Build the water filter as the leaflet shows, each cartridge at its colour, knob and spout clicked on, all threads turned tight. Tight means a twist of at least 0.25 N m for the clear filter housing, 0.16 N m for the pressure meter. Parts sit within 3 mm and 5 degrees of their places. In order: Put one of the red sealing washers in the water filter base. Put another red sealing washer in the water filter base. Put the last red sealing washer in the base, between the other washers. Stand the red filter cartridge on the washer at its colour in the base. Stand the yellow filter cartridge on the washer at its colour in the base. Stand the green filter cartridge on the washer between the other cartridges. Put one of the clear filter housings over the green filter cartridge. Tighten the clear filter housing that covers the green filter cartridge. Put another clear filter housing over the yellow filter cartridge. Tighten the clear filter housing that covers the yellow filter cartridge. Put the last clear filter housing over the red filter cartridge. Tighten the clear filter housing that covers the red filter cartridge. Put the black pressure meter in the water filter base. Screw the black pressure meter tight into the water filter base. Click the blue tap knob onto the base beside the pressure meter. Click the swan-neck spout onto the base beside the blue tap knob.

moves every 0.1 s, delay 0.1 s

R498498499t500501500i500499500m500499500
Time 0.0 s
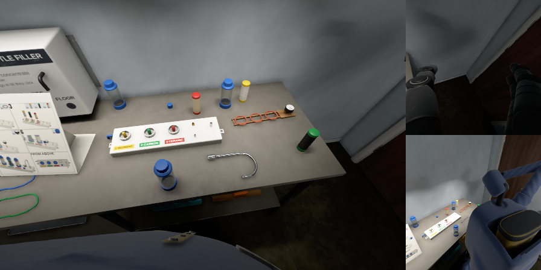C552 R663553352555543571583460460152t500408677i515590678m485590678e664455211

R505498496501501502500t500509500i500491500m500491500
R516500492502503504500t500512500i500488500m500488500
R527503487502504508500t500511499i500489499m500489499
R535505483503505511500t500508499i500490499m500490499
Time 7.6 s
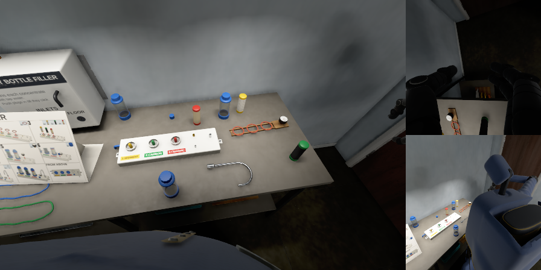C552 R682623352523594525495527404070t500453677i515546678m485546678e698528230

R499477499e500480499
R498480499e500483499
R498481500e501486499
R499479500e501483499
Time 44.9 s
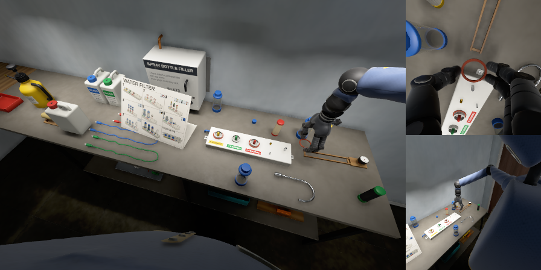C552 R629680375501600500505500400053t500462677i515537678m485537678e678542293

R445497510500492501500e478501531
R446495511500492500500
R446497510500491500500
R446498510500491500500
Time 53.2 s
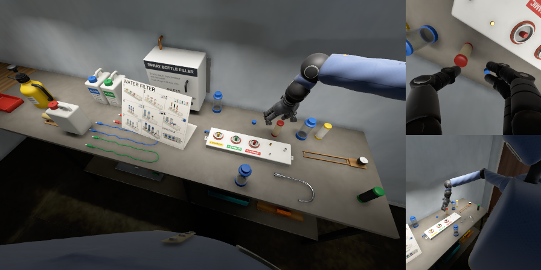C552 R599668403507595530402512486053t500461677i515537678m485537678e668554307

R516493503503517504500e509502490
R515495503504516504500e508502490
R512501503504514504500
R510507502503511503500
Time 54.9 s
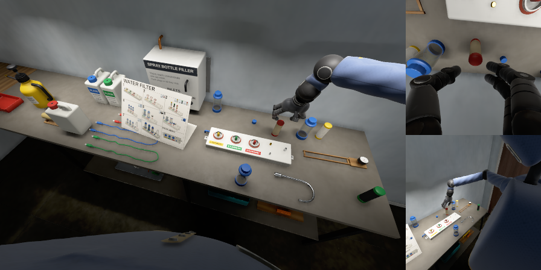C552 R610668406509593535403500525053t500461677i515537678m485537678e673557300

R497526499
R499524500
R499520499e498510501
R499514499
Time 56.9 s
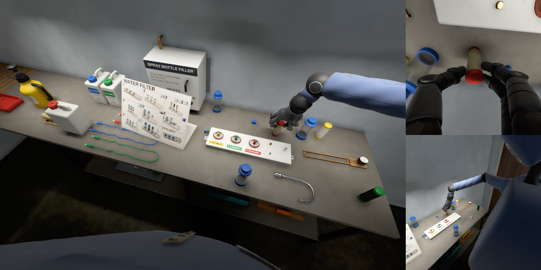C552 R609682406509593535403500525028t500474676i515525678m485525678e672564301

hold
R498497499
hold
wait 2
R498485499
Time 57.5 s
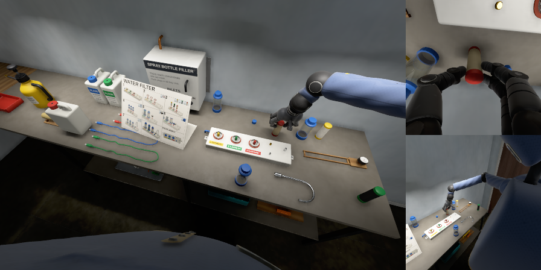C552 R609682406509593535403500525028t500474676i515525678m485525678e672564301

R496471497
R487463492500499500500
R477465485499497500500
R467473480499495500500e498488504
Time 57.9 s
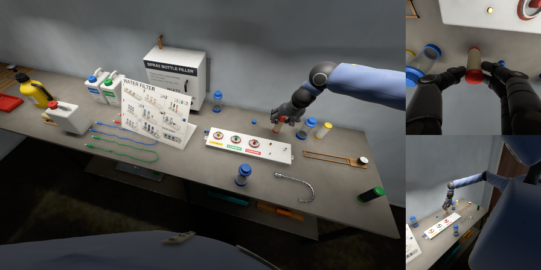C552 R606671403508593535403500524028t500474676i515525678m485525678e673560300

R461483477500494500500e495492506
R458489475500494499500e492495510
R458489474499495500500e493498510
R459489474499494500500e492499510
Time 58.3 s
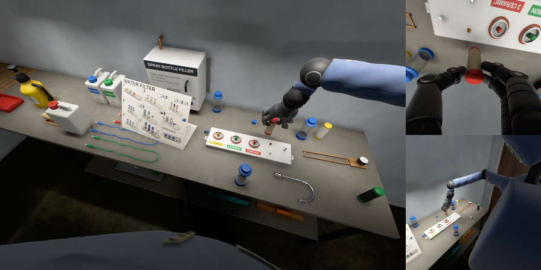C552 R592664395506593536401500516028t500474676i515525678m485525678e671556304

R460490474500494500500e490496511
R468499480500496500500e491502510
R478507487499497500500e494508507
R489506493
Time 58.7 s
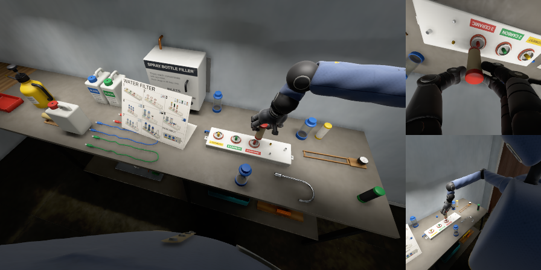C552 R575662384503593536400500509028t500474676i515525678m485525678e667555309

hold
hold
hold
hold
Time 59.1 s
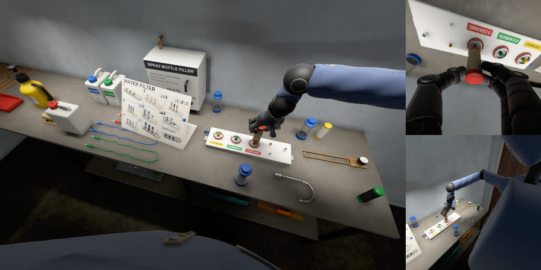C552 R574664383503594535400500508028t500474676i515525678m485525678e666556310

R498499500
hold
hold
R499502499499500501500
R498507500
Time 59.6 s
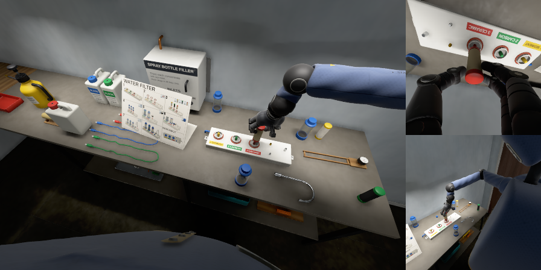C552 R573664383503594535400500508028t500474676i515525678m485525678e666556310

R498509500499500501500
R498509500
R499510500
R499511499
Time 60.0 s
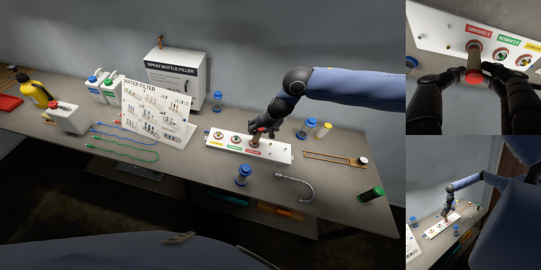C552 R573668384501594534400499508028t500474676i515525678m485525678e666559310

R499512499
R499511499
R499506499
R499501499
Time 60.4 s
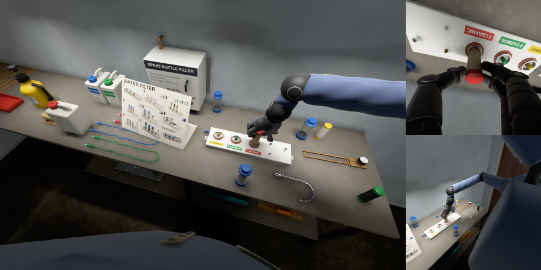C552 R573674384501594534400499508028t500474676i515525678m485525678e666563309

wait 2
Rt500503499i500497499m500497499
Rt500500501i500499500m500499500
Rt500498500i500501500m500502500
Rt500497500i500503500m500503500
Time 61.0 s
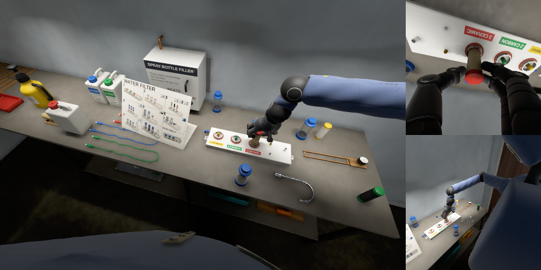C552 R573674384501594534400499508030t500473676i515525677m485525678e666563309

Rt500497499i500504500m500504500
Rt500494500i500507500m500507500
Rt500494500
hold
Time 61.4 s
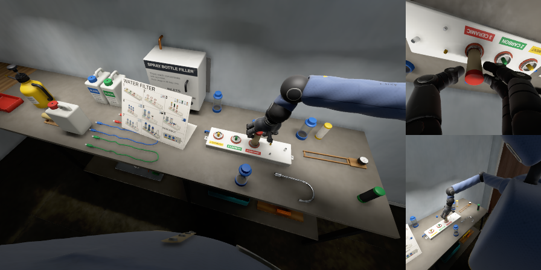C552 R573674383501594534400499508040t500468676i515531677m485531678e666563309

Rm500502500
hold
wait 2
R498483499e503489499
R499467499500502500500t500496500i500504500m500504500e502479500
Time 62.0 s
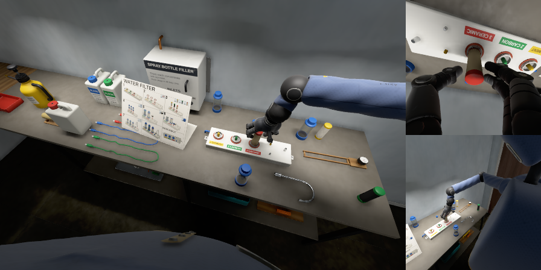C552 R573674383501594534400499508046t500465676i515534677m485534678e666563309

R502456500499508501500e501473501
R509455501499514501500
R526468505499517502500m500501500
R543486507500517503500e517474480
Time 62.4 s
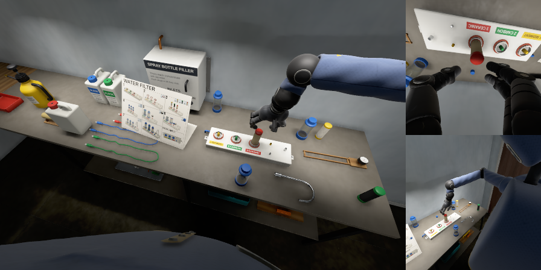C552 R577656384504594533402497522053t500461676i515537678m485538678e666552310

R553498508501517503500e522480471
R554499509502516503500
R553501507501516503500
R552499508502516503500
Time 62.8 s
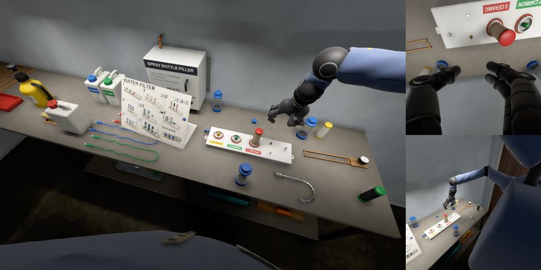C552 R600654388508594532411492545054t500461676i515537678m485538678e675545299

R552500509502516502500e517504473
R552500509502516502500e514503477
R552501508502516502500e513504478
R553502507502516502500e512507479
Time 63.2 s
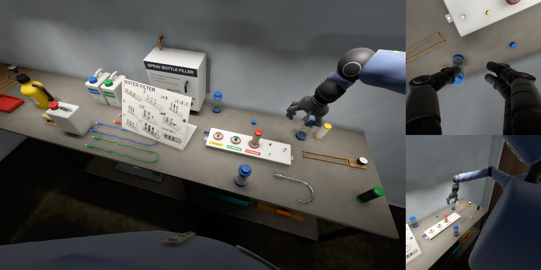C552 R624657392512594532425487565054t500461676i515537678m485538678e682547288

R552498509502516501500e508502485
R552501508501516500500e506504491
R551499509499516498500e500500501
R551501509497517495500e494501512
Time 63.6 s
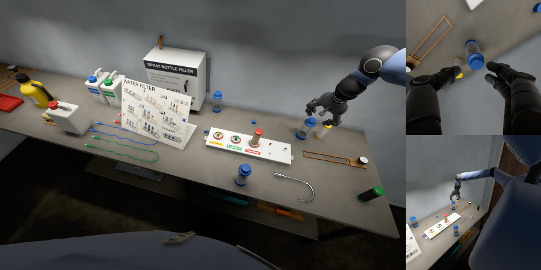C552 R647657396517594530444485581054t500461676i515537678m485538678e685548281

R549504509497517493500e491501519
R544510508497516493500
R529520505498511495500
R513526502499505497500
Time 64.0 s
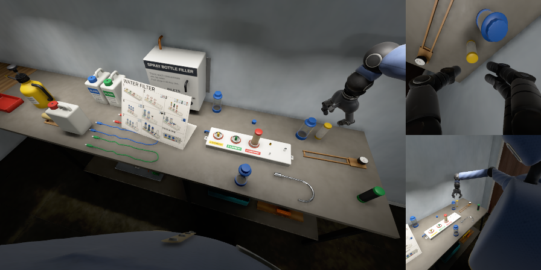C552 R667660399529593520462492592054t500461676i515537678m485538678e682549286

R504518500
R499505499
hold
R497498499500500499500
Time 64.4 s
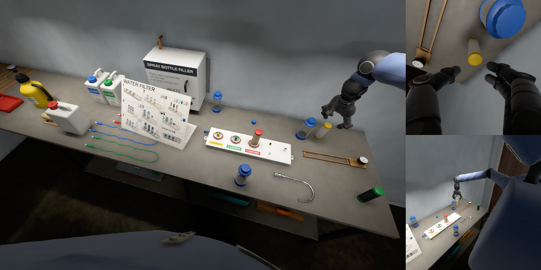C552 R671668400532593518466494594054t500461676i515537678m485538678e680553289

R498498500
hold
hold
hold
hold
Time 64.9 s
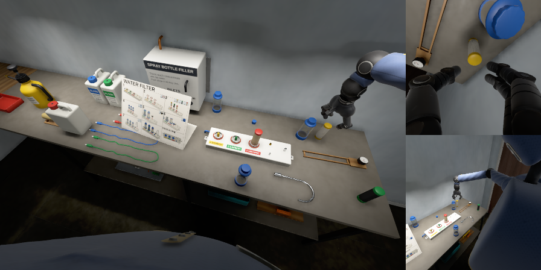C552 R671668400533593518466494594054t500461676i515537678m485538678e680553289

hold
R498509500
R497520501
R497526500e496512506
R499524499
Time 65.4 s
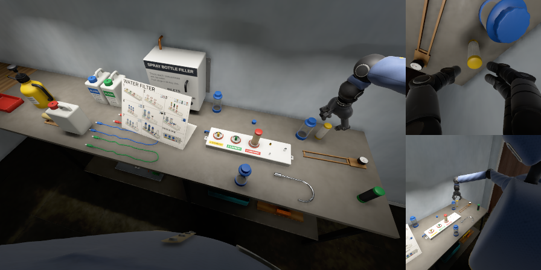C552 R671673401533593518466494594054t500461676i515537678m485538678e680555291

R499519499
R499513499
R499506499
hold
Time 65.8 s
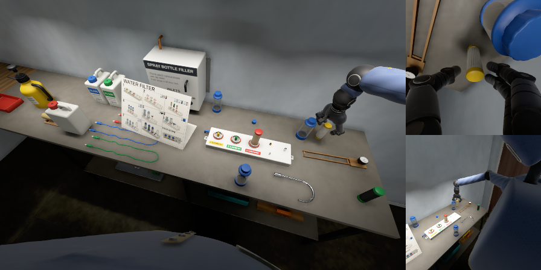C552 R670681400533593517466494594054t500461676i515537678m485538678e678559292

hold
Rt500503500i500497500m500496500
Rt500511500i500489500m500488500
Rm500488500
